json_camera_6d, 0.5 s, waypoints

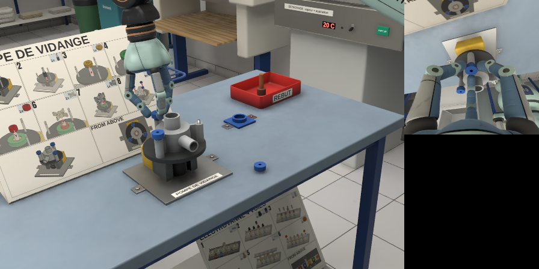R -95 -51 984, 16 94 31, 98 -11 -16, 26, tips 0 -20 146, 17 11 146, -19 10 147. Base. Camera 514, -5 -90 -44
{"arm": {"position": [-0.095, -0.051, 0.984], "rotation": [0.112, -0.328, 0.938, 0.981, -0.114, -0.157], "gripper": 0.026, "thumb": [0.000, -0.020, 0.146], "index": [0.017, 0.011, 0.146], "middle": [-0.019, 0.010, 0.147]}, "base": [0.000, 0.000, 0.000]}

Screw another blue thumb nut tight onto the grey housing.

{"arm": {"position": [-0.096, -0.055, 0.982], "rotation": [-0.843, -0.034, 0.537, 0.515, -0.336, 0.788], "gripper": 0.029, "thumb": [0.000, -0.022, 0.146], "index": [0.019, 0.011, 0.146], "middle": [-0.020, 0.012, 0.147]}, "base": [0.000, 0.000, 0.000]}
